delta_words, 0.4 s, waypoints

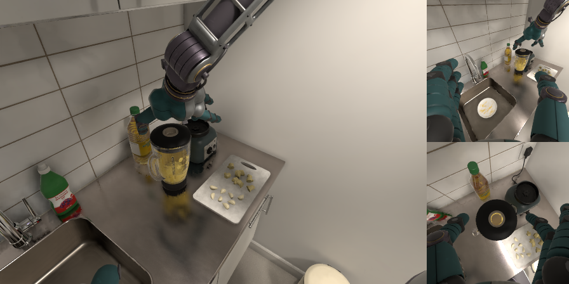R -123 433 639, -24 81 53, 89 -3 45, 159, tips 0 -96 232, 37 159 211, 0 91 235, -37 161 210. L -229 300 71, -25 25 94, 97 6 24, 202, tips 0 120 232, 37 -117 234, 0 -117 234, -37 -117 234. Camera 740, 3 63 78, 100 -5 0

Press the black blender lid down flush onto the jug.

R left 1 down 2 away 1 tipaway 0 close 2t500503500i500505496m500500500r500505495 L away 1 tipaway 0
